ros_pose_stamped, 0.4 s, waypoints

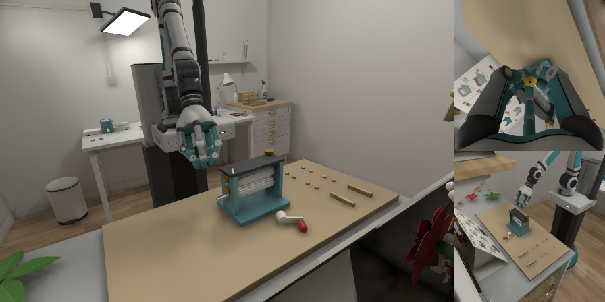R 492 -91 150, 48 -10 -87, 6 99 -8, 21, tips 0 -16 147, 17 -4 147, 12 16 147, -11 15 147, -16 -5 146. Base. Camera 1000 -302 373, -82 46 -34, 50 86 -6
pose: {position: {x: 0.4920, y: -0.0911, z: 0.1497}, orientation: {x: 0.019, y: 0.967, z: -0.049, w: 0.251}}
gripper: {position: 0.0206}
thumb: {thumb_x: 0.0000, thumb_y: -0.0157, thumb_z: 0.1471}
index: {index_x: 0.0171, index_y: -0.0042, index_z: 0.1469}
middle: {middle_x: 0.0122, middle_y: 0.0161, middle_z: 0.1470}
ring: {ring_x: -0.0113, ring_y: 0.0153, ring_z: 0.1474}
little: {little_x: -0.0161, little_y: -0.0053, little_z: 0.1464}
base: {forward: 0.0000, left: 0.0000, turn_left: 0.000}

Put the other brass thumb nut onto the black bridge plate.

pose: {position: {x: 0.5407, y: -0.0754, z: 0.1785}, orientation: {x: -0.338, y: 0.922, z: -0.088, w: 0.167}}
gripper: {position: 0.0056}
thumb: {thumb_x: 0.0000, thumb_y: -0.0008, thumb_z: 0.1392}
index: {index_x: -0.0029, index_y: -0.0012, index_z: 0.1349}
middle: {middle_x: -0.0018, middle_y: 0.0001, middle_z: 0.1350}
ring: {ring_x: 0.0025, ring_y: -0.0019, ring_z: 0.1354}
little: {little_x: 0.0004, little_y: 0.0020, little_z: 0.1359}
base: {forward: 0.0000, left: -0.0001, turn_left: 0.000}
